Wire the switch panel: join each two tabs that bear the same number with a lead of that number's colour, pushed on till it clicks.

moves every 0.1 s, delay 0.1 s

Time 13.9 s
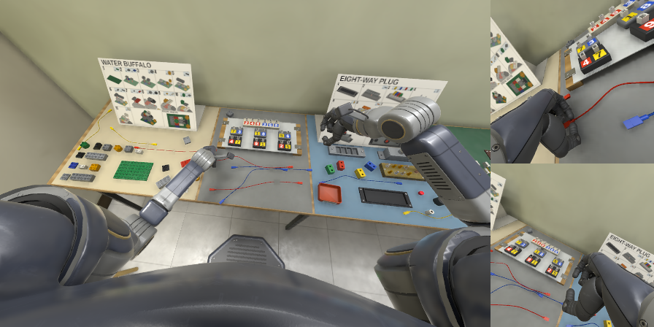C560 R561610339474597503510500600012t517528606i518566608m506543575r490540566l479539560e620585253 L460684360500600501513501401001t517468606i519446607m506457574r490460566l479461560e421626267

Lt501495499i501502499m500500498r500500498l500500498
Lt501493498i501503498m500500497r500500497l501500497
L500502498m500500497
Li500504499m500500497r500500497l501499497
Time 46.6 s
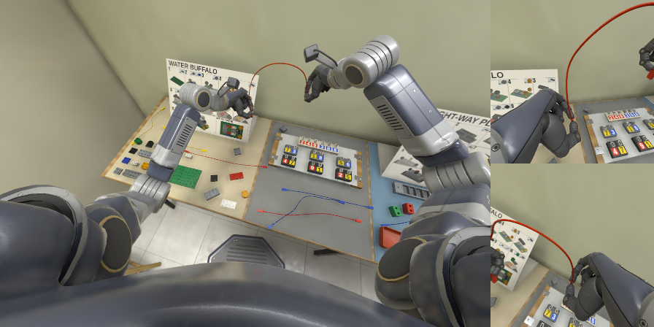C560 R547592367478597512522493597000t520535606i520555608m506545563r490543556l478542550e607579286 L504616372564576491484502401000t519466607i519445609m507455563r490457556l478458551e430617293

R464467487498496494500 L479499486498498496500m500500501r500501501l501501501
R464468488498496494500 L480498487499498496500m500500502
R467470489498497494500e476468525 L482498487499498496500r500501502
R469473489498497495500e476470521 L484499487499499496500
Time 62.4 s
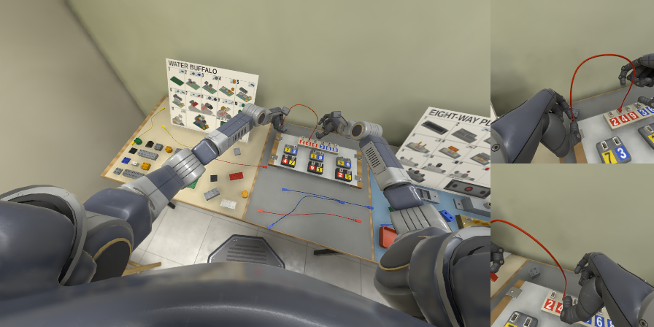C560 R582647382455587522535494593033t515514611i515581612m506543574r490541564l478540558e602605267 L541651387548587494475507403001t519466607i519445608m507455562r490457556l478458551e455606307

R503464496t501503496i501496495r500499502l501499502e510489500 L500499496
R504468493t501505495e509491498 L501499489
R505475489i501496496e508493494 L502500480
R506483484t499500500i500500499 L505501469
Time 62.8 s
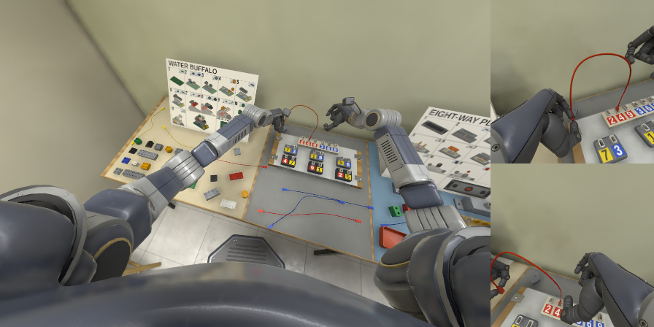C560 R584635380456587522535494593029t516517607i516577608m506543574r490540566l479539560e606602266 L542651384548587494475507403001t519466607i519445608m507455562r490457556l478458551e454607306

R506490481t500504499i500496499m500500499r500500498l500501499 L507501461
R506496479t500501500i500499500m500501500r500500499l500501500 L508503457
R507499478t501504499i501496499m500500499r500500498l500500499 L509506458500500501500
R506499480t501504500i501496500m500500501r500500501l500500501 L507513466500501503500
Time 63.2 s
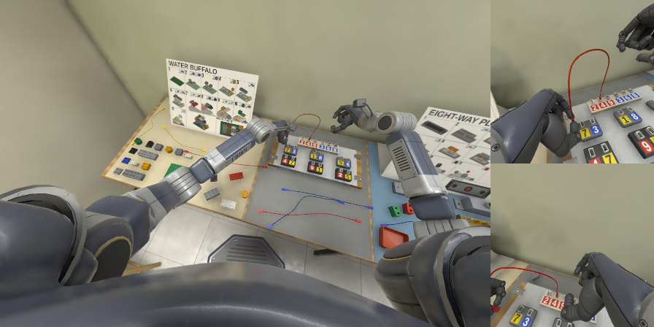C560 R587632372455587522535494593025t516519606i516575607m506544574r490540565l479539559e608602259 L545653368548587495476508403001t519466607i519445608m507455562r490457556l478458551e451615298

R505499483 L505519476501501504500e500507491
R504500487i500497501 L502523486501501504500
R503500490 L500523494500501504500
R501499492t500499500i500498500m500500499r500500499l500500499 L499517499500501503500t500491496i502508495
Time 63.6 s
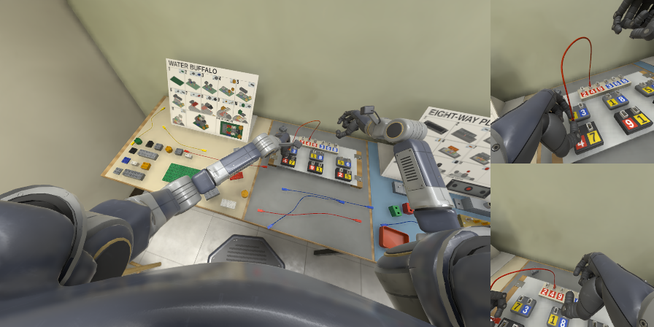C560 R590631365455587522535494593019t517523606i517571607m506543574r490540566l478539560e607605252 L547662359543590495474507404001t519466607i519445608m507455562r490457556l478458551e451619293

R500499495t500501500i500499500m499500500r500501500l501500500e502498497 L499511500501500502500
Ri500498499m500500499l500500499 L499505499
R499499498t500501500i500501500m500500501r500500501l501500500
hold
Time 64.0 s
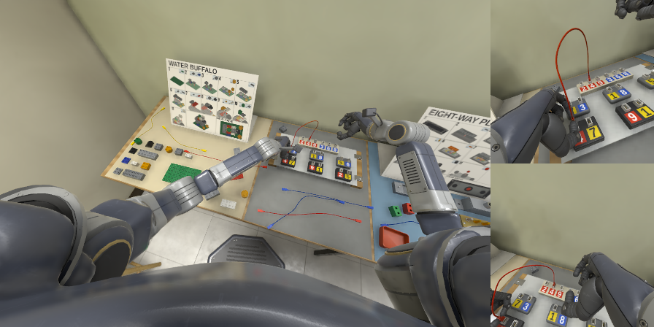C560 R590631364455587522535494594017t517524606i517569607m506543574r490541566l479539559e608605250 L547666359540591496474507404000t519465607i520445609m507455562r490457556l478458551e453619293

R499499499
L499500499499501500500
L499502500496503499500
L498503501494505498500
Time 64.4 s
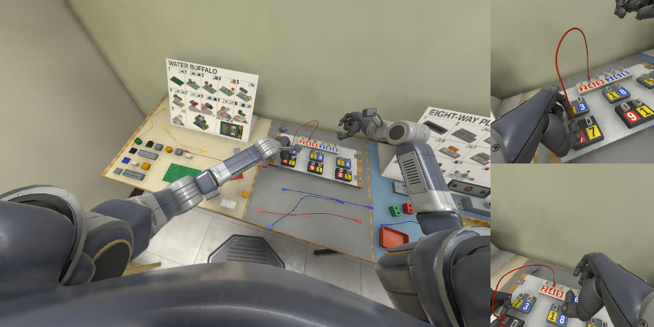C560 R590631363455587522535494594018t517524606i517570607m506543575r490540567l479539559e608605250 L547666359540591494472506404000t519465607i520445609m507455562r490457556l478458551e453619293

L498503501496504498500
L498503500
L499503498
L499504498
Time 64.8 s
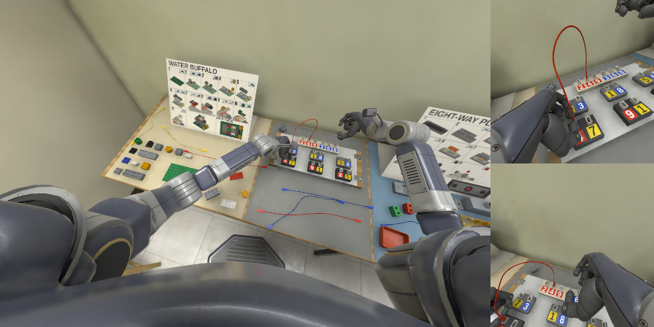C560 R590631364455587522535494594018t517524606i517570607m506543575r490540567l479539559e608605250 L547667359542590488468502405000t519465607i520445609m507455562r490457556l478458551e452618295

hold
hold
hold
hold
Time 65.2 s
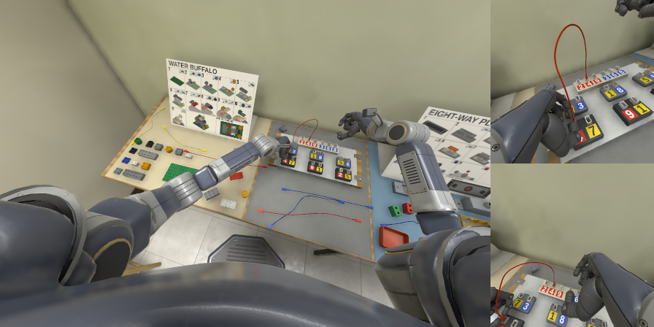C560 R590631364455587522535494594018t517524606i517570607m506543575r490540567l479539559e608605250 L547668359542590488468502405000t519465607i520445608m507455562r490457556l478458551e452618295

hold
L498503498500497498500
L497504497501494496500
L497504498502496496500
L499503498
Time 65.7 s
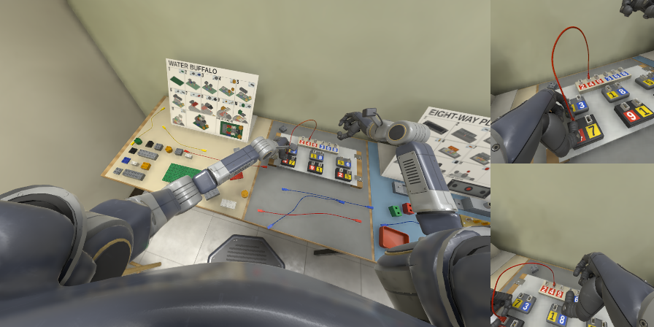C560 R590631364455587522535494594018t517524606i517570607m506543575r490540567l479539559e608605250 L547669359547588491473504404000t519465607i520445609m507455562r490457556l478458551e452620292

L499504499500499500500
L499505499
hold
hold
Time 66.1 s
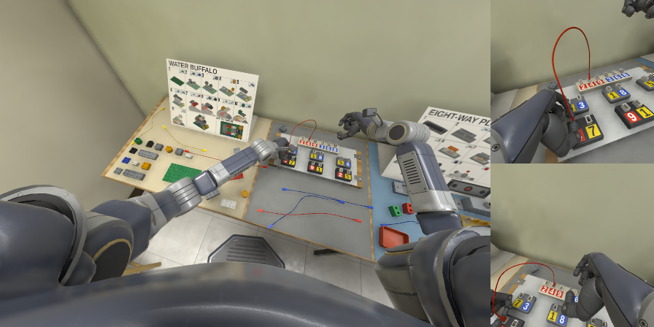C560 R591631364455587522535494594018t517524606i517570607m506543575r490540567l479539559e608605251 L547669359547588492474505404000t519465607i520445608m507455562r490457556l478458551e452620292

hold
L499507498t501487493i501512492m500501501
L498509497t502484491i502516489
L498511497t502483490
L498512496
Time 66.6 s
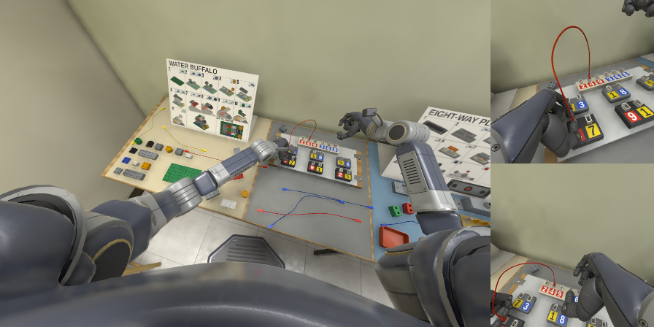C560 R591631364455587522535494594018t517524606i517570607m506543575r490540567l479539559e608605251 L547670359547588492474505404000t519465606i519445608m507455563r490457556l478458551e452620292

L497515495t501483491
L497516495
hold
hold
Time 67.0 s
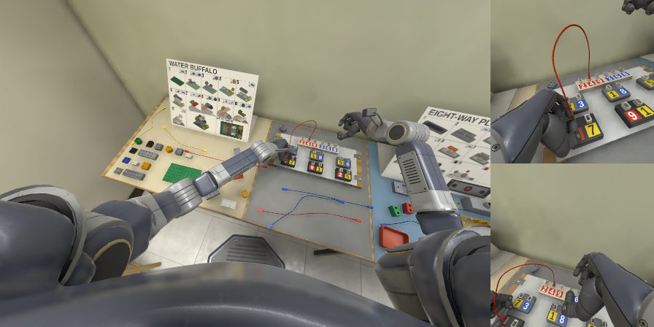C560 R591631364455587522535494594018t517524606i517570607m506543575r490540567l479539559e608605251 L547671360548587493474506404000t519466606i519445608m507455563r490457556l478458551e452620292

hold
L497516495
L497518495
hold
hold
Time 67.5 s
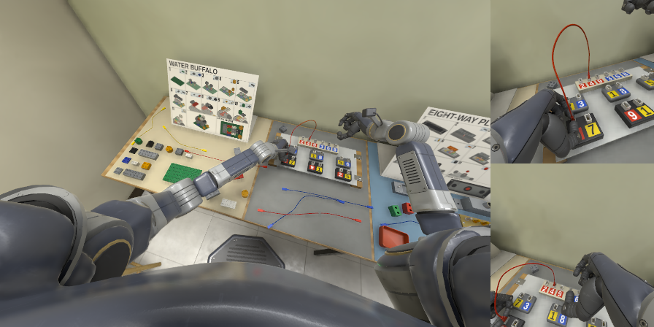C560 R591631364455587522535494594018t517524606i517570607m506543575r490540567l479539559e608605251 L548671360548587493474506404000t520465605i519445607m507455563r490457556l478458551e453620292

hold
L498511496
L498506497t500487494i502513493
Lt500496498i501505498
L498505495t500501500i500499500
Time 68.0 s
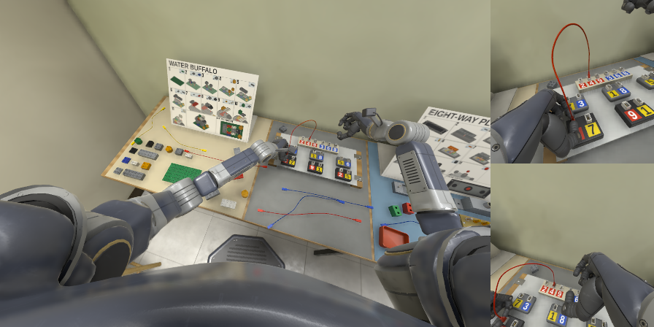C560 R591631364455587522535494594018t517524606i517570607m506543575r490540567l479539559e608605251 L547671359547588492474505404000t520465605i520445607m507455563r490457556l478458551e452620292

L498503495t500503501i499498500
L498500496t500504500i499498500
L497492497500501499500t500502500
L497486497t500499499
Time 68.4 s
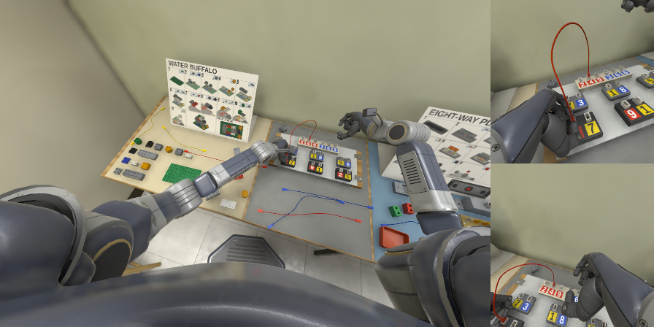C560 R590631363455587522535494594018t517524606i517570607m506543575r490540567l479539559e608605250 L547670358547588491474504404005t520469605i518441608m507455563r490457556l478458551e451621290

L497480499499501499500t500498500e495497504
L497477499499501499500i501500499e494496506
L497476500t499499501i500498500m500501503r500501502l500501502
L497475499499500499500t498503501i499494500m500500506r500503503l500501503
